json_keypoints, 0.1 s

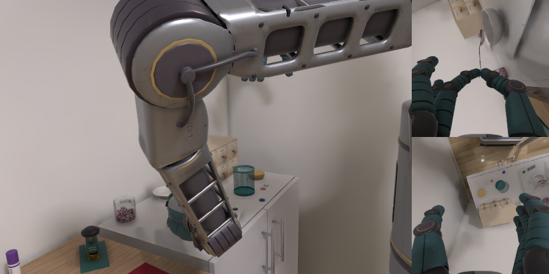R 737 -257 447, 0 0 -100, 0 100 0, 202, tips 0 -119 232, 37 116 235, 0 116 235, -37 116 235. L 690 287 127, 91 -40 -14, 3 38 -93, 0, tips 0 14 231, 37 -124 232, 0 -11 234, -37 -127 232. Camera -86 882 525, 71 -67 -23, -69 -72 -4
{"right": {"points": [737.3, -256.8, 567.4, 737.1, -368.0, 447.7, 737.0, -146.3, 447.1], "thumb": [0.0, -119.1, 232.1], "index": [36.8, 116.4, 234.7], "middle": [0.0, 116.4, 234.7], "ring": [-36.8, 116.4, 234.7]}, "left": {"points": [580.9, 334.9, 143.5, 689.8, 290.6, 117.7, 689.3, 283.0, 136.2], "thumb": [0.0, 13.6, 231.1], "index": [36.8, -124.2, 232.0], "middle": [0.0, -10.9, 234.3], "ring": [-36.8, -127.0, 231.7]}}

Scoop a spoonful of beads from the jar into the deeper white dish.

{"right": {"points": [737.2, -256.8, 567.6, 737.2, -367.7, 447.6, 737.1, -146.0, 447.5], "thumb": [0.0, -119.0, 232.1]}, "left": {"points": [581.8, 322.1, 155.8, 690.3, 283.2, 120.7, 690.1, 272.4, 137.9], "thumb": [0.0, -2.2, 224.3], "index": [36.9, -124.6, 232.1], "middle": [0.0, 15.2, 221.3], "ring": [-36.9, -126.7, 231.9]}}
